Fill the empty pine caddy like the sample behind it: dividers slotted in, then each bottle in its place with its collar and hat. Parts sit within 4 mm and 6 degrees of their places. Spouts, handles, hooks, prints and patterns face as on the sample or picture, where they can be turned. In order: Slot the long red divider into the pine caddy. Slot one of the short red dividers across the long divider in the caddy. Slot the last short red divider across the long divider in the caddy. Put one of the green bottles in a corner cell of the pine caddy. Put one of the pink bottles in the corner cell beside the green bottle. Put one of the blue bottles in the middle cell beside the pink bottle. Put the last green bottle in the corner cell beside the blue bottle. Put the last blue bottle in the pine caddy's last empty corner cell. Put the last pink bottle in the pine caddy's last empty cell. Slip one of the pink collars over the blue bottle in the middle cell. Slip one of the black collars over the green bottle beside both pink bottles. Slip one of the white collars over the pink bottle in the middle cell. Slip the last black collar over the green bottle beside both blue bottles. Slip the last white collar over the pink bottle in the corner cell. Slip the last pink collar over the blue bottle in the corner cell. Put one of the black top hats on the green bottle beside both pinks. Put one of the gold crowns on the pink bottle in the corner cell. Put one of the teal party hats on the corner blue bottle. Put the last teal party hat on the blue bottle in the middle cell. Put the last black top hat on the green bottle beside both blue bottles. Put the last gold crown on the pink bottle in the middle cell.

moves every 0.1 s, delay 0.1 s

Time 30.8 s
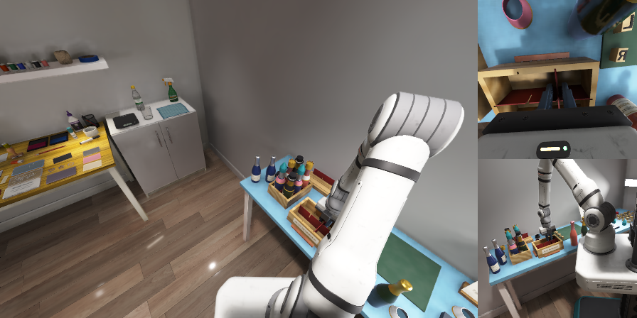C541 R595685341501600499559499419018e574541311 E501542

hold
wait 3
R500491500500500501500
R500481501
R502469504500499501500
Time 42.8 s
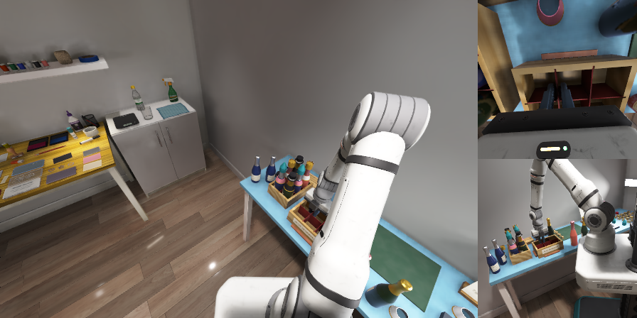C541 R587685353499600499559500419018e568543316 E501542

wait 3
R500492499
R501482499
R504468499500498500500
R509458498500494500500
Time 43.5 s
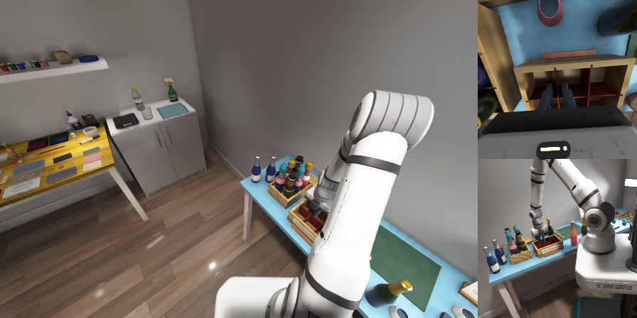C541 R587681353499600499559500419018e567539312 E501542

R519453497500485500500
R527454495500475500533
R530459495500470500500
R529464495500468500500
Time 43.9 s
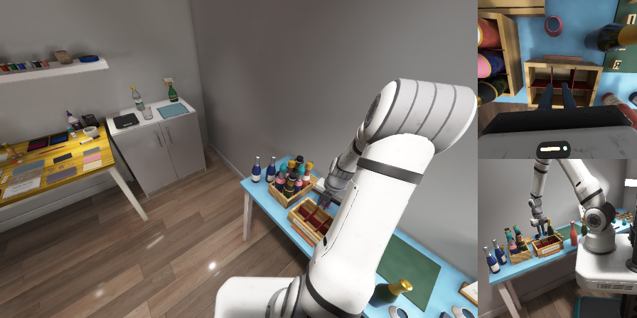C541 R595662351499600500577500437020e565531299 E501542

R527467495500468499500
R526470495500468499500
R525472496500468499500
R526475496499468500500
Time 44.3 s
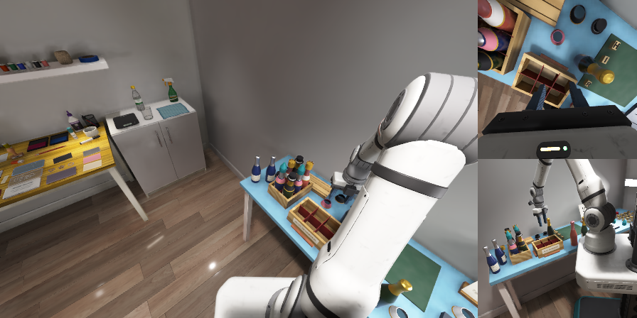C541 R606649349500600500597500476051e565528293 E501542

R526479495499467500500
R527484495500467500500
R528490495500468500500
R529495495500470500500
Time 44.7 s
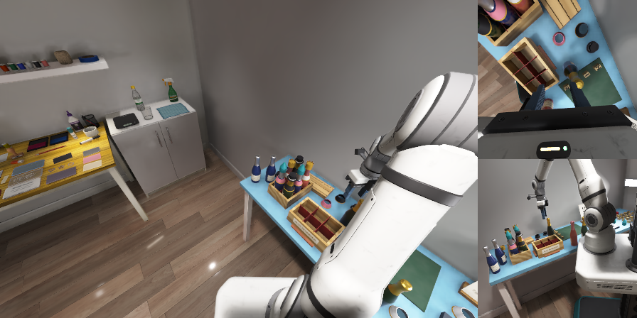C541 R616641348499600500598501521051e568528290 E501542

R524501496500477499500
R518506497500486499500
R509505498500493499500
hold
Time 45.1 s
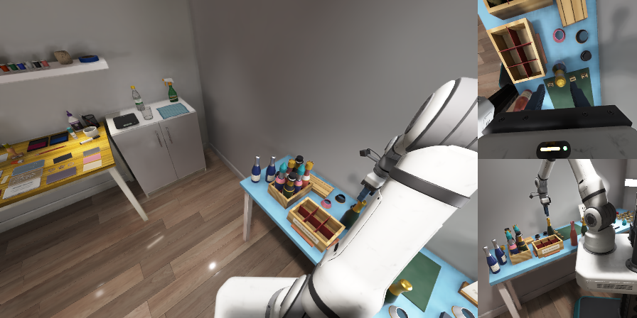C541 R625642346500600500588500547051e572530291 E501542

R500500500500500500500
hold
hold
R500509501
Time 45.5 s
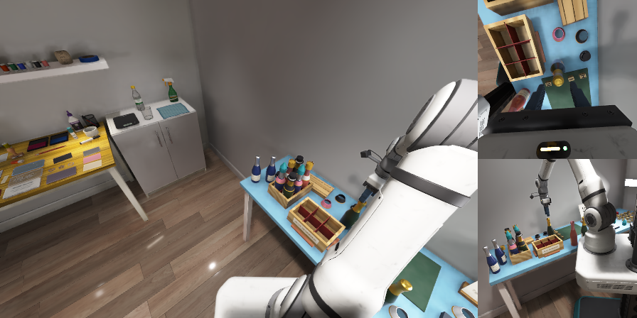C541 R625642346500600500588500548051e572530291 E501542

R500518501
R501528501
R501530501
R500527500
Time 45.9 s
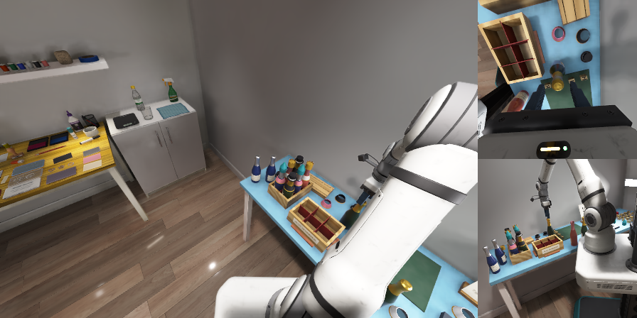C541 R626650346499600500588501548051e576533295 E501542

R500520500
R500511500
hold
hold
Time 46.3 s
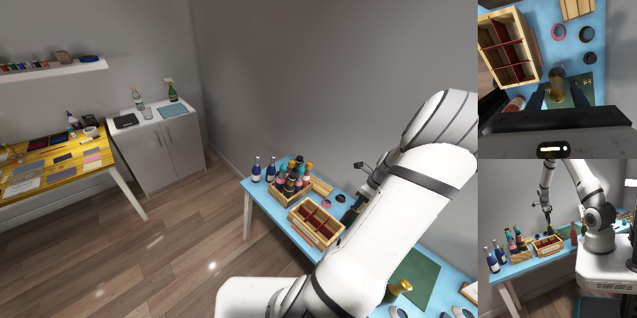C541 R626657346500600500588500548051e578535298 E501542

hold
R500499499500500500460
R500500499500500500460
R500500500500500500460
R500500500500500500460
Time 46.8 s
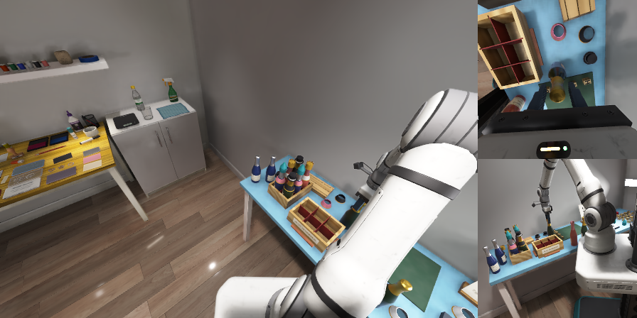C541 R626657346500600500588500548035e578535298 E501542

R500500500500500500466
hold
hold
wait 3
R499491500
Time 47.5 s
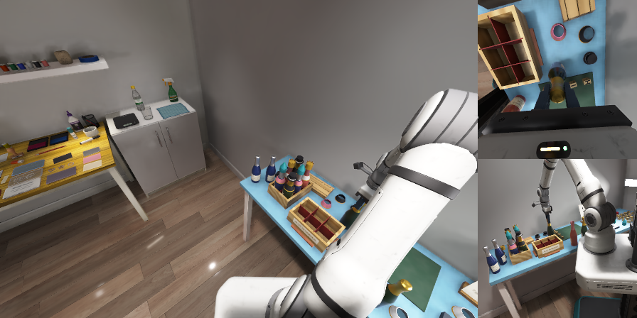C541 R626657346500600500588500548026e578535298 E501542

R499481500500502500500
R497468501500510500500
R493461500500521500500
R488462501500529500500
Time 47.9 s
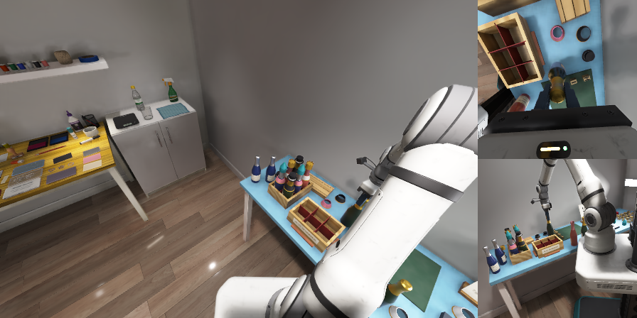C541 R624647346499600499594501535026e573532294 E501542

R485468502500533499500
R483475502500534499500
R481480502501534500500
R480484501501534500500
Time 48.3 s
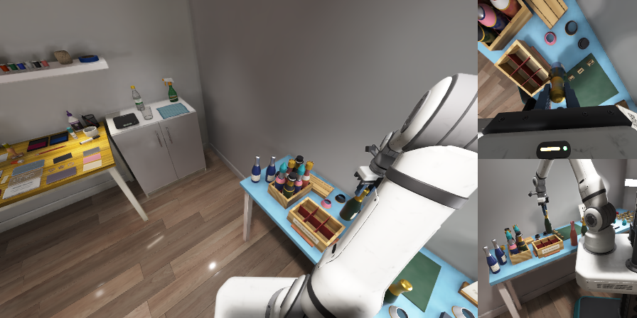C541 R618637347500600499599500490026e566527289 E501542

R479487502500534500500
R478489503500534500500
R477492502500535500500
R477494501500535500500
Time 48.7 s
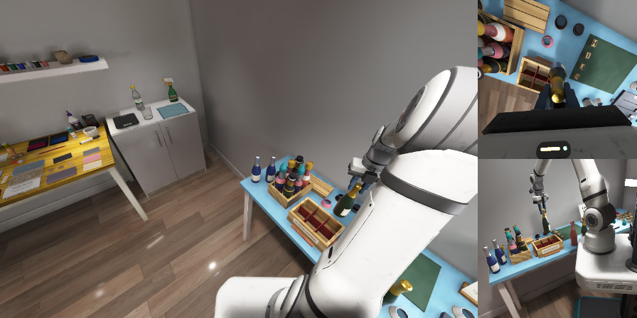C541 R609633348500600500584500445026e561525286 E501542

R477495502500534500500
R477496503500534501500
R477496502501534500500
R476497501500535500500
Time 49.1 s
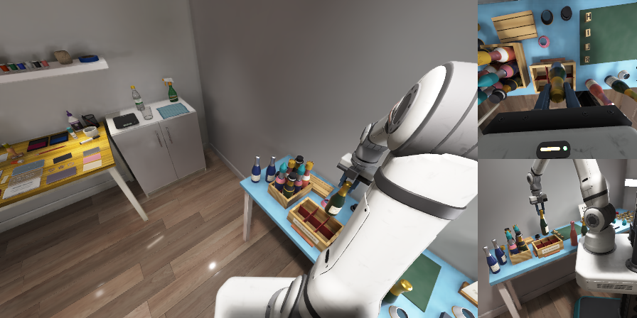C541 R600632349500600499549500413026e556524284 E501542

R476497502500535500500
R475498502500535501500
R475499503501534500500
R473499502500534500500
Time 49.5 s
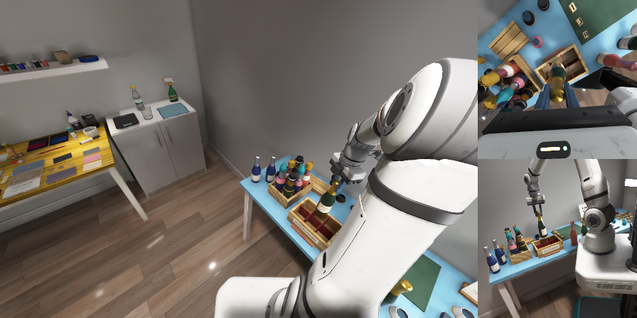C541 R590632350500600500503500400026e552522282 E501542

R472499503500534500500
R471501503500535500500
R471503503500534500500
R474505502500528500500
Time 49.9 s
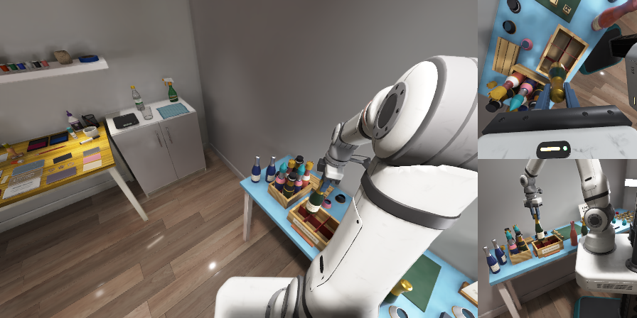C541 R578633351500600499457499410026e549522281 E501542

R480507501500520500500
R489506501500511500500
R496505500
R500503500
